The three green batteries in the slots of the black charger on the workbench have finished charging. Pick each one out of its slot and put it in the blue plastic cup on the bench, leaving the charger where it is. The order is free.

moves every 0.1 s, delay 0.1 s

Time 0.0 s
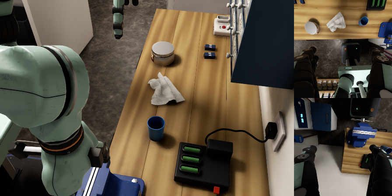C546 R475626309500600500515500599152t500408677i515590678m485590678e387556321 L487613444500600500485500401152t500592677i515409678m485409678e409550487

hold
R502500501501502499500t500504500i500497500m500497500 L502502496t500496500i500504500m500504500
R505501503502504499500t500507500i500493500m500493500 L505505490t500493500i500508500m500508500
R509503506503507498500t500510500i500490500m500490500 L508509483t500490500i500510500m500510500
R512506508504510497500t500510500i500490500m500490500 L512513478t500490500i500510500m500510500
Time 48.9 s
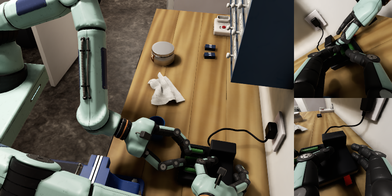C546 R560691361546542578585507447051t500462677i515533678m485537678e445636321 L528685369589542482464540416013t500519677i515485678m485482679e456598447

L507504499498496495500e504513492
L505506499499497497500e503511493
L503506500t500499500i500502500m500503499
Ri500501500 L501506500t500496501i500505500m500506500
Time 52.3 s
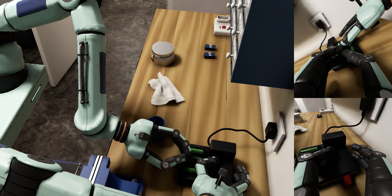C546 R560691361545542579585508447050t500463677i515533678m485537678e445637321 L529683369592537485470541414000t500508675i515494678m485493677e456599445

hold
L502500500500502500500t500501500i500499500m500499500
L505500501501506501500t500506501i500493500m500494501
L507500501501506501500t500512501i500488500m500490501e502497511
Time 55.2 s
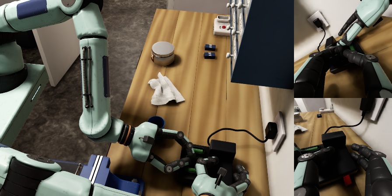C546 R560691361546542579585507447049t500463677i515533678m485536679e445637321 L532687368592537485470542414001t500511674i515492675m485485677e457602444

L496501501
L495500501
L493500501t500495498i500501500m500510497
Ri500502500 L493500501
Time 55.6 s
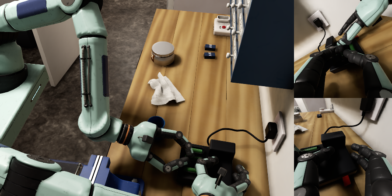C546 R560691361545542579585508447049t500463677i515533678m485535679e445636321 L531686369592537485469541414000t500512674i515493675m485485677e456601444

Rt500500499m500500499 L494499500
Lt500494498i500501500
Rt500501499 L497500499m500510496
Rm500501500
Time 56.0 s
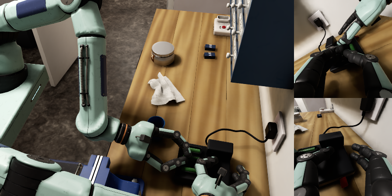C546 R560691361545542579585507447051t500461676i515535678m485535678e445636321 L529686369592537485469541414000t500512675i515494675m485485678e456600444

Lt500493498i500501500m500511496
Rt500503500 L498500500
R501504500
R500506500 Li500501499m500513495
R500509500t500503500 Lt500493497
R501511500 L498500500i500502500
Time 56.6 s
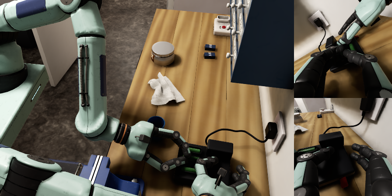C546 R560691361545541579585508447050t500462676i515535678m485535678e445637321 L529686369592537485469541414000t500511675i515495675m485485678e456600444

Rt500503500 L496499500i500501500
L495499500
L495499500
L495499500e500499502
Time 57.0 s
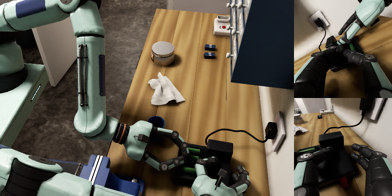C546 R560691361545541579585509447050t500463676i515535678m485535678e445638322 L528686369592537485469541414000t500511675i515496675m485486678e456600444

Rt500503500 L498499500t500497499i500498501m500510497e501500502
Lt500499500i500496502m500508498e501501501
hold
Lm500507497
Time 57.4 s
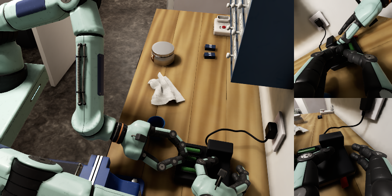C546 R560691361545541580585509447050t500463676i515535678m485535678e445639322 L526686369592537485469541414000t500512676i515494676m485487679e456599444

hold
hold
hold
L502500499
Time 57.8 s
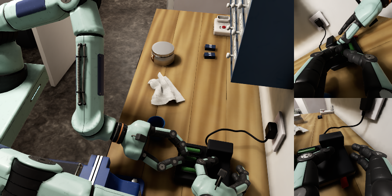C546 R560691361545541580585509447050t500463676i515535678m485535678e445639322 L526685369592537485469541414000t500512676i515492677m485487678e456600444

hold
hold
L501501500
hold
Lt500499500m500503499
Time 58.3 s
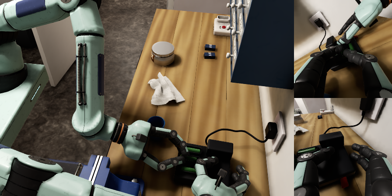C546 R560691361545541580585509447050t500463676i515535678m485535678e445639322 L527685369592537485469541414000t500512676i515492677m485487678e456600444

L501501501t500499500m500501500
Lt500501500m500499500
L501501501i500499500
L501501501t500501499i500498500m500499499
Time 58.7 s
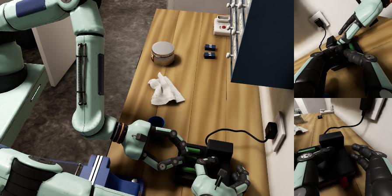C546 R560691361545541580585509447050t500463676i515535678m485535678e445639322 L527685369592537485469541414002t500513676i515492677m485486679e456600445

Rt500503501 Lt500502500i500497500m500499500
Lt500506500i500494500m500495500
Lt500507501i500491501m500495500
hold
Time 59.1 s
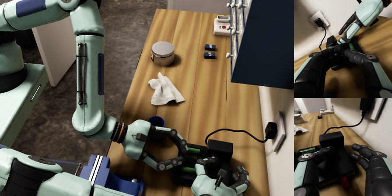C546 R560691361545541580585509447050t500463677i515535678m485535678e445639322 L527685369592537485469541414006t500516676i515489677m485484678e456599445

Li500494501m500499500
Rt500502499
L502502500t500499499i500501500m500502499
L503503500t500496499i500503500m500504499
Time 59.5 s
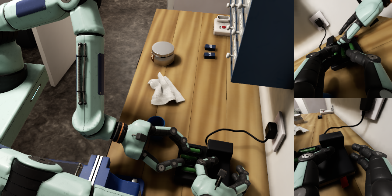C546 R560691361545541580585509447050t500463677i515535678m485535678e445639322 L527685369592537485469541414017t500520677i515481678m485481678e456599445

L503505500t500493498i500506499m500506498
L502506500t500492497i500506498m500506498
L501505500t500503502i500498501m500499501
Lt500506502
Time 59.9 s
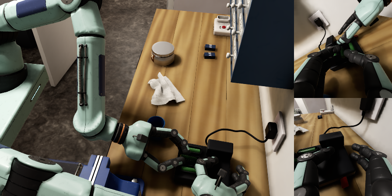C546 R560691361545541580585509447050t500463676i515535678m485535678e445639322 L527686369592537485469541414005t500513674i515487677m485485677e456600444

Lt500508503m500497501
L501504500501500500500t500508503
Lt500509503m500499500
Lt500509503
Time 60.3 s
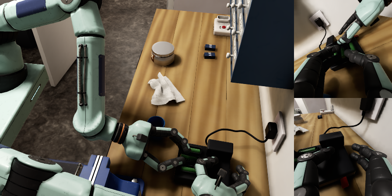C546 R560691361545541579585509447050t500463676i515535678m485535678e445639322 L527686369592537485470541414010t500515675i515482678m485482678e456600444

L501505499501500501500t500505502i500504500m500504500
L501506498t500503502i500506500m500505500
Lm500505500
L501506498t500504502i500506500m500502500
Li500506500m500501500
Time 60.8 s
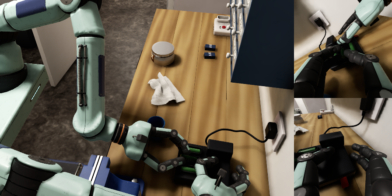C546 R560691361545541579584509447050t500463676i515535678m485535678e445639322 L527686369592537486470541414006t500514675i515487678m485484679e456600444

Lt500502501i500501499m500503499
L501505499t500498500i500502498m500506498
Lt500495498i500504497m500509496
Lt500494498i500505498m500510496
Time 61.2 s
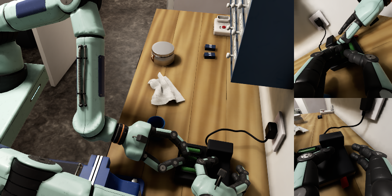C546 R560691361545541579584509447050t500463676i515535678m485535678e445639322 L527686369592537486470542414003t500513675i515491678m485484679e456601444

Li500505498
Lm500511496
Rt500501501 L501503499
L501501499i500501500
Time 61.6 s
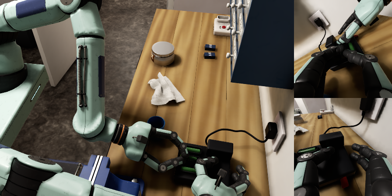C546 R560691361545541579584509447050t500463676i515535678m485535678e445638322 L527686369592537486470542414000t500511675i515496675m485484678e456601444

L501499499
L501498499
R501511500t500502500 L500496499t500497499i500499500m500510497
L499494500t500495498i500501500
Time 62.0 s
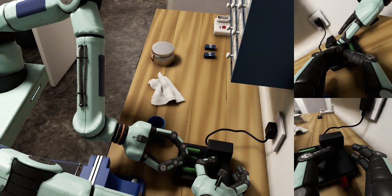C546 R560691361545541579584509447050t500463677i515535678m485535678e445639322 L527686369592538486470542414000t500512675i515496675m485485678e456600444

L498492500
L496491500t500494497
L497493500t500494498i500502499m500507497
Lt500497499i500502499m500503499
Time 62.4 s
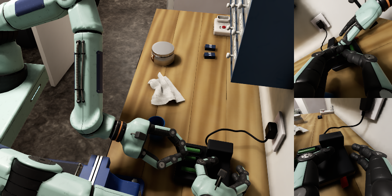C546 R560691361545540580584509447050t500463677i515535678m485535678e445639322 L526682369592537486469542414000t500509674i515496676m485493676e455598445

Rt500502499 Lt500496499m500502499
Lt500503503i500498503m500498503
Lt500501502i500498502m500500502
Lt500508502i500490502m500492502
Rt500502500 L503503501t500510500i500488500m500489500
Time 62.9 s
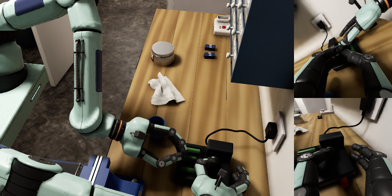C546 R560691361545540580584509447050t500463676i515535678m485535678e445639322 L526682369592538486470542414000t500510676i515494678m485492678e455597445

L505504501t500510500i500488500m500489500
L506505500t500506500
L506505499
L505505500
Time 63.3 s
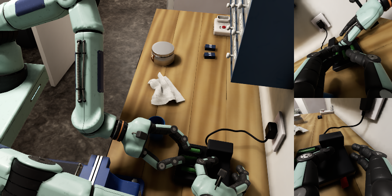C546 R560691361545540579584509447050t500463676i515535678m485535678e445638322 L527683369592538486470542414015t500520676i515482678m485482678e455598445

Rt500502501 L504504500m500499500
hold
hold
hold
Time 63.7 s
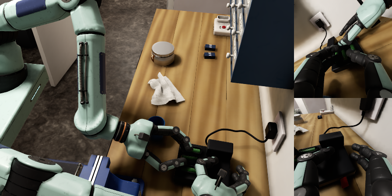C546 R560691361545540579584509447050t500463677i515535678m485535678e445638322 L528684369592538486470542414017t500521676i515481678m485481678e456599445

L501503498500499500500t500499500i500502500m500501500
Rt500502500 L501506497i500501500
L501507498499499500500t500495499i500504499m500504499
L502506500t500498500i500502500m500502500
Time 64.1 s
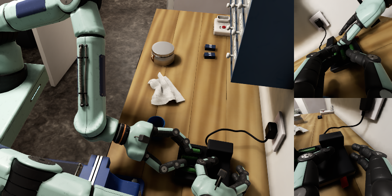C546 R560691361545540580584509447050t500463677i515535678m485535678e445638322 L528685368592537487470542414015t500519676i515482678m485481678e456600444

L502505500t500497501i500505500m500504500
L501504499t500498501
Lt500498501i500504500m500504500
Rt500502499 L501503499t500497501i500505500m500499500
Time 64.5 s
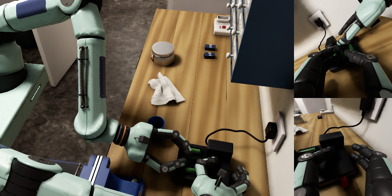C546 R560691361545540579584509447050t500463677i515535678m485535678e445639322 L528686368592537487471541414006t500514676i515486678m485484678e456601443

Lt500496501
Lt500501500i500505500
L499502501t500499499i500501499m500504499
Rt500502500 L497500502t500496497i500503498m500508497
